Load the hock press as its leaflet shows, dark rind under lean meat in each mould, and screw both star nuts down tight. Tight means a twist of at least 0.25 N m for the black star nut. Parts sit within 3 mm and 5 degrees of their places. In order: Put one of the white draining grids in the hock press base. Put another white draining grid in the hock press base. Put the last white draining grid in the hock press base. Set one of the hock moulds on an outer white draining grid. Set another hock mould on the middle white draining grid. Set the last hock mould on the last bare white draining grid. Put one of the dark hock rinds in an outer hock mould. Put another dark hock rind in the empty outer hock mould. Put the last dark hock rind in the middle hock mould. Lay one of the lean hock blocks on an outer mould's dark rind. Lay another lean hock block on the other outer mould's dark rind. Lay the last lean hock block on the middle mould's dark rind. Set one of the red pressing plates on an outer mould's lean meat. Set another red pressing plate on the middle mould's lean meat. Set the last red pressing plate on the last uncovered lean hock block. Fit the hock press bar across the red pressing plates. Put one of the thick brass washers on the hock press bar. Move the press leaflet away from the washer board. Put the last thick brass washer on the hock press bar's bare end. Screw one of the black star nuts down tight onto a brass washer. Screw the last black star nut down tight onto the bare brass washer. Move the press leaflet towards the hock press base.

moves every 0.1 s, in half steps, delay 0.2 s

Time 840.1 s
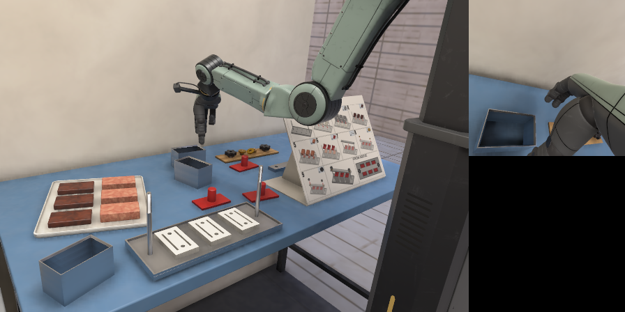C520 R477587541501600501489500599100t519497649i531615650m508616650r487548580e550538456

E540506
hold
hold
hold
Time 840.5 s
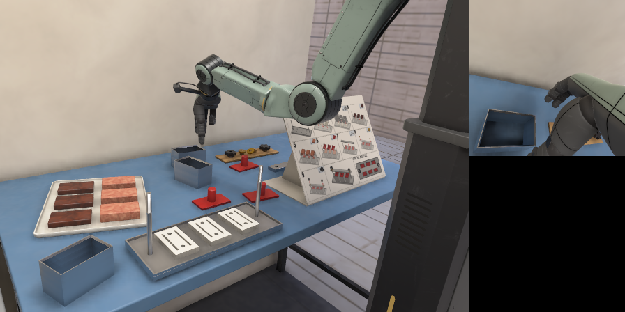C520 R477587541501600501489500599100t519497649i531615650m508616650r487548580e550538456

hold
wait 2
R499500489500494500500t500497500i500503500m500502500
R499500477500486500500t500494500i500505500m500506500
R498500466500480500500t500493499i500503501m500508500
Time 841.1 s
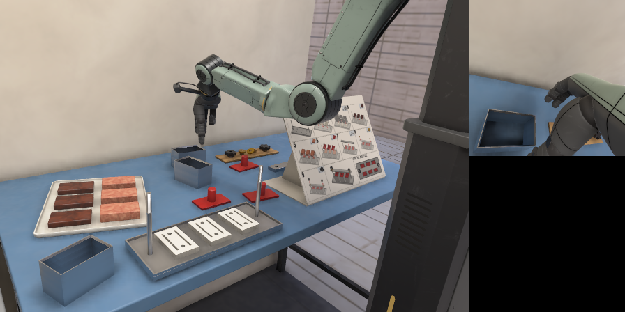C520 R477587541501600501488500599100t519497649i531615650m508616650r487548580e551539456

R499502456500474500500
R497502447499468502500i500502500
R497504443499464502500i500504499
R497504441500464500500
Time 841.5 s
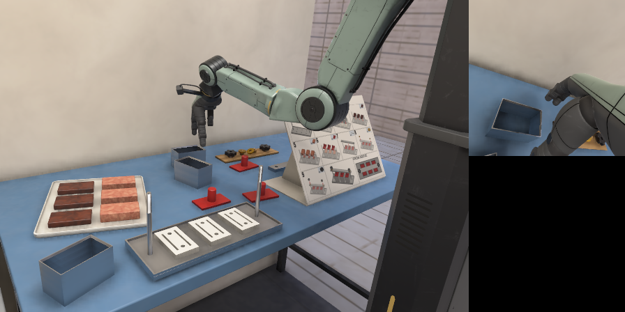C520 R476587532501600501471499596113t519490648i531620651m508624650r487548580e557541450

R496502438499464502500
R496502438499462502500
R497502441499462502500
R497502443499464502500
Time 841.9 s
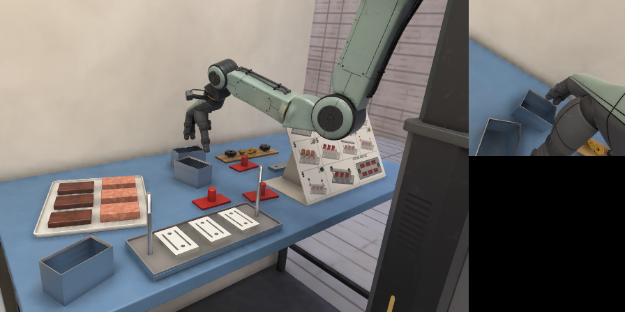C520 R475587519500600502445498584115t519489648i531624650m508624650r487548580e565544443

R497502447498468501500
R498504458498474499500
R497502470498482499500
R498502485498492501500
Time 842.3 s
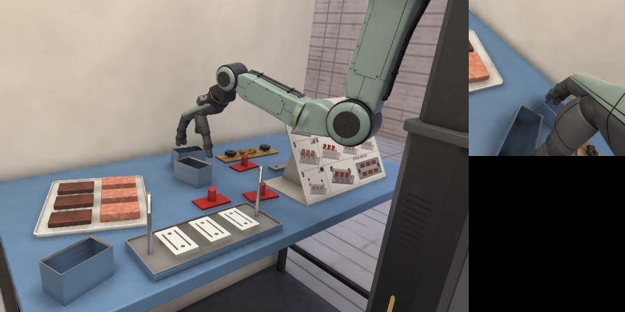C520 R475588507499600502425498566115t519489648i531624650m508624650r487548580e570545439

R499500496
R500500500500500500500
hold
R500502500
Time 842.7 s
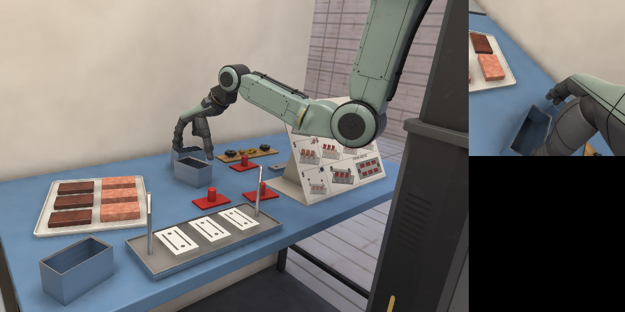C520 R474588504499600501421498562115t519489648i531624650m508624650r487548580e571545438

R500520500498500499500
R499538498
R499544498
R501540498
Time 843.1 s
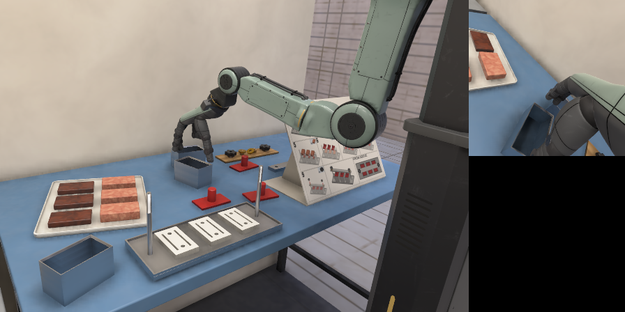C520 R474592503499600501421499562115t519489648i531624650m508624650r487548580e571545438

R502530501
R502522501
R500512500
hold
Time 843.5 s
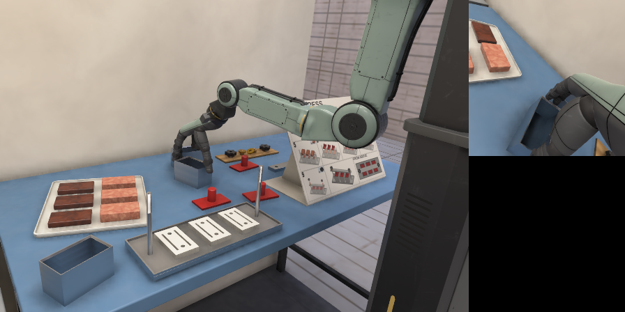C520 R474600503499600501421499562115t519489648i531624650m508624650r487548580e572545438

hold
R500500500t500505501i500497500m500498500
Rt500508501i500494500m500495500
Ri500494500m500495500
Rt500505500i500495500m500494500
Rt500498500i500494500m500495500
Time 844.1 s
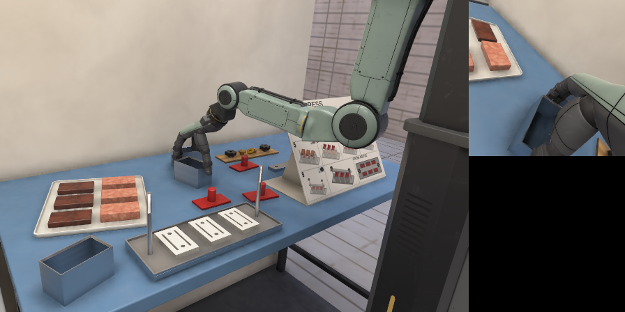C520 R474600503499600501421499562105t519495649i531619650m508621650r487548580e572545438

Ri500499500m500495500
Rm500495500
Rm500495500
Rt500505501i500496501m500498501
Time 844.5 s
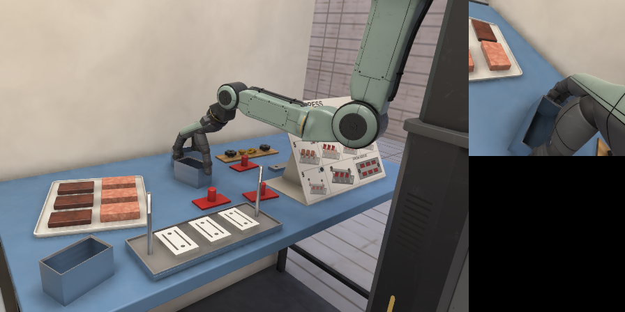C520 R474600503499600501421499562102t519493649i531616650m508614650r487548580e572545438

Rt500513502i500492501m500495500r500500497
Rt500521502i500489501m500492500r500500496
Rt501521502i499490501m500490500
Ri499490501r500500497
Ri499489501r500500497
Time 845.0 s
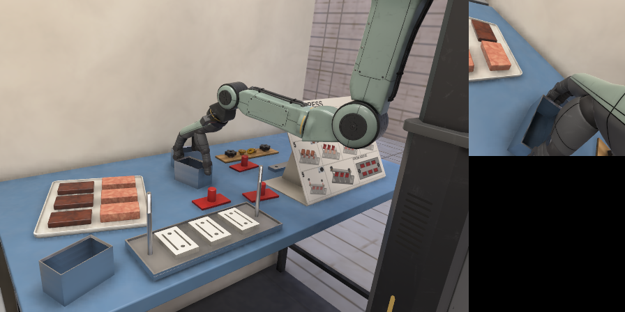C520 R474600503499600501421499562098t519496649i531613650m508613650r487549576e572545438

Rr500500497
R500496500t500519502r500501497
R500492500r500501497
R500478500
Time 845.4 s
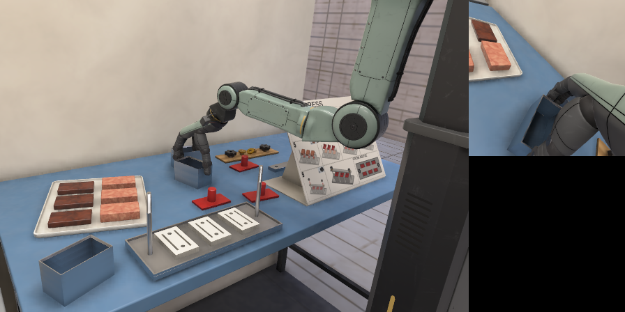C520 R474600503499600501421499562097t519497649i531613650m508613650r487549573e572545438

R499460498r500501497
R500444485
R502438467500502500500
R504446440500504500500m500490499r500502498
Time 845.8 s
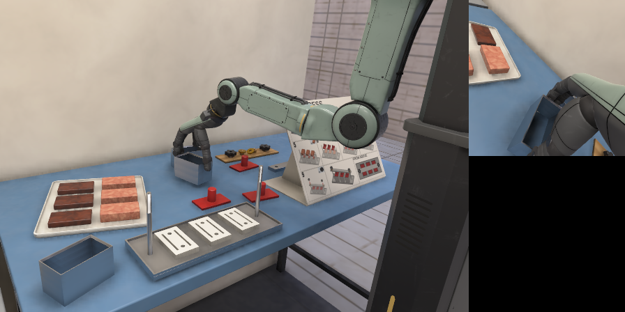C520 R474594503499600501421499562098t519497649i531613650m508613650r487550569e572545437

R507460414500506500500
R513478402499508498500
R518494399499508498500
R526504401498508499500
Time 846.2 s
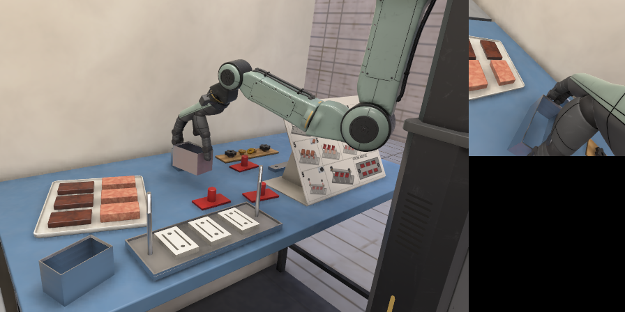C520 R475583488498600501424498565097t519497649i531613650m508613650r487552567e579545433

R534506402498510499500
R545506407498510499500
R554508412498508499500
R565508417498508499500
